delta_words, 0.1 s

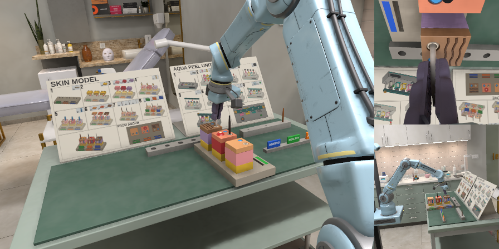R 72 267 793, -15 97 17, -78 0 -63, 6. Camera 409, -2 34 94, 100 7 0

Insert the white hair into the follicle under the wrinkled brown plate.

R down 5 open 16
